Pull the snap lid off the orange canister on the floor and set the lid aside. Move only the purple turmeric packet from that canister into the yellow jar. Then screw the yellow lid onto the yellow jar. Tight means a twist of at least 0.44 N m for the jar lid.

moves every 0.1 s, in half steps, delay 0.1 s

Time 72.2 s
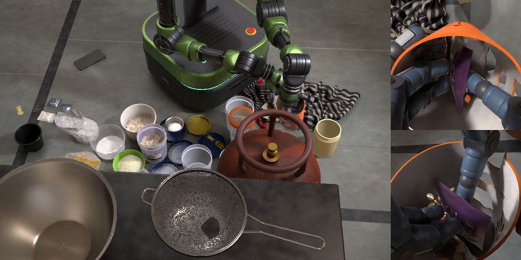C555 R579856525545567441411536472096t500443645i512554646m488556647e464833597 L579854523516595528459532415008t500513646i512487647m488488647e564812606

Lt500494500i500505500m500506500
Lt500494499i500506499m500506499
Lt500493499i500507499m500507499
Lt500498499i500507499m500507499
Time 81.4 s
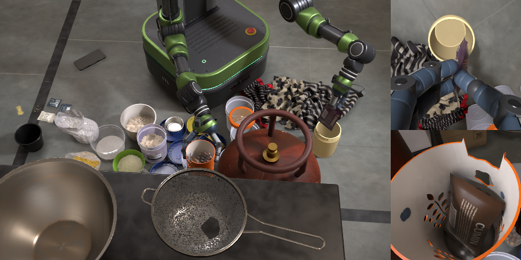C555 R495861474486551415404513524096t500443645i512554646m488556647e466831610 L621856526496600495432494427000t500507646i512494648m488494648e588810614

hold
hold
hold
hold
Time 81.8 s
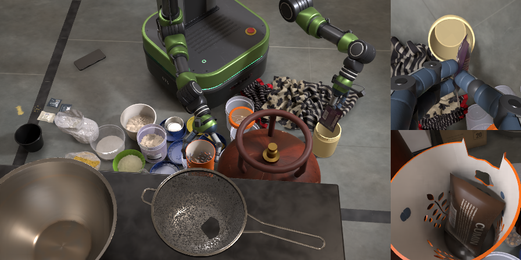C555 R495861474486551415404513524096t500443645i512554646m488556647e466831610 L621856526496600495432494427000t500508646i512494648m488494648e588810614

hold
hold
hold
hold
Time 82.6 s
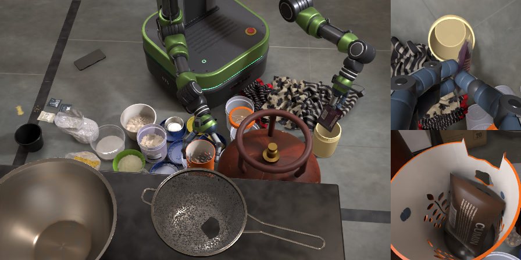C555 R495861474486551415404513524096t500443645i512554646m488556647e466831610 L621856526496600495432494427000t500508646i512494648m488493648e588810614

R464496498500508500500 L505500504
R427494495500514500500 L511502507
R391492494502522499500 L518504510
R372492494501524497500 L522504513
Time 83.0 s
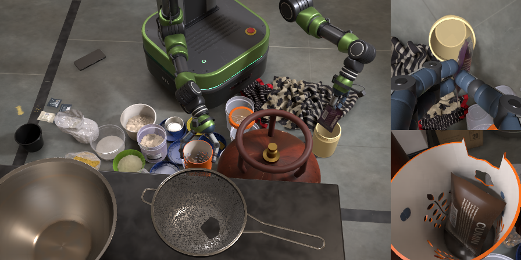C555 R489860474482552416405513528096t500443645i512554646m488556647e467831611 L622857527496600495432494427000t500508646i512494648m488493648e589810614

R363490494501526497500 L523506514
R358490497501528497500 L523508514
R356490498502528499500 L521514511
R356490498503528498500 L517520508
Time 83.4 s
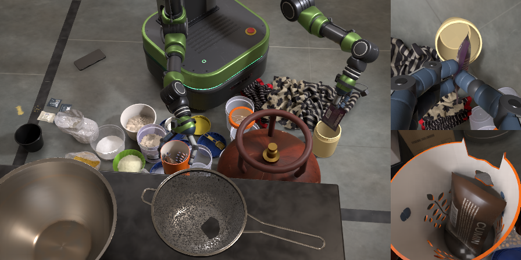C555 R467859473472553420410514541096t500443645i512554646m488556647e471831611 L626858529496600495432494427000t500508646i512494648m488493648e590809615

R356492498503528498500 L511528507
R356492498503528498500 L508536505
R356494501502530499500 L502544503
R355494499502530499500 L500552500
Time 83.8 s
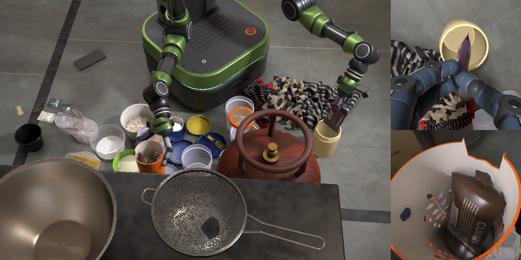C555 R445858473462555426417515554096t500443645i512554646m488556647e474832607 L628863530496600495432494427000t500508646i512494648m488494648e591809615

R357500500502528499500 L495560499
R362508497502526499500 L492568495
R373526495502524499500 L489576493
R385546492502522499500 L488582491
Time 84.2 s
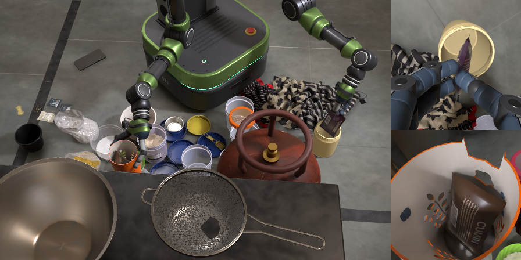C555 R422859473452556432426515565096t500443645i512554646m488556647e473833599 L627873529496600495432494427000t500508646i512494648m488494648e591809614

R402572489502518499500 L485584490
R420594488502512499500 L482582490
R435612486502508499500 L481574488
R448620487500506500500 L482566490
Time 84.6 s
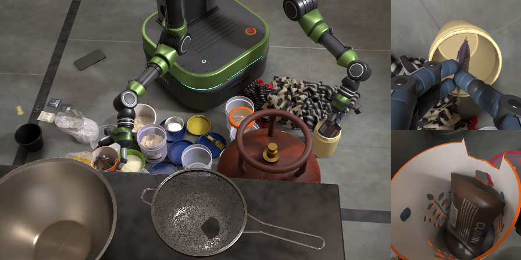C555 R408869472447557437431515571096t500443645i512554646m488556647e470833593 L625884528495600496432494427000t500507646i512494648m488493648e592806611

R460620489 L488550491
R469612491 L491536496
R478598495 L495520499t500497498i500503497m500503497
R484580496 L496504500t500505499i500495498m500496498
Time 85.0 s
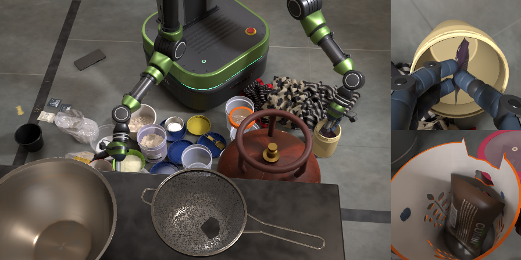C555 R400890470445556438433515573096t500443645i512554646m488556647e463832584 L623894526496600495432494427000t500507646i512494648m488494648e595798604

R490560499 L497478499t500510500i500490499m500491499
R494542501 L497454499t500511500i500490500m500489500
R497528502 L497436499t500508500i500493500
R498518501 L496426500t500503500i500497500m500496500
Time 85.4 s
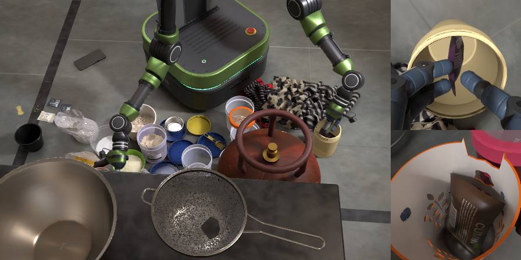C555 R398900469445556438433515573096t500443645i512554646m488556647e461831580 L622891526496600495432494427015t500517645i512485646m488485647e592804608

R500510500t500516501i500488501m500488501 L496430500m500499500
Rt500501500i500500501m500500501 L497442502t500499500
R507494508t500498500i500501500m500501500 L498460501
R518482522t500497500i500502500m500502500
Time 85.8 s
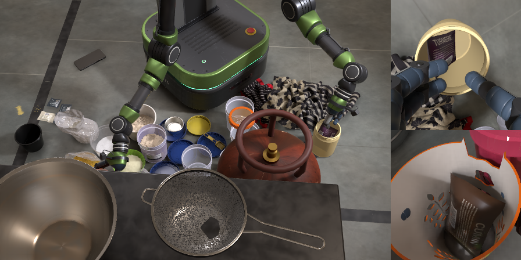C555 R398901469445556438433515573097t500442644i512555647m488558647e460831579 L622882526496600495432494427018t500518645i512483646m488483647e590807611

R528470534t500497500i500503500m500503500 L500488500
R534462540t500493500i500508500m500507500
R532464537t500491501i500509500m500508500
R525470529t500494501m500504500
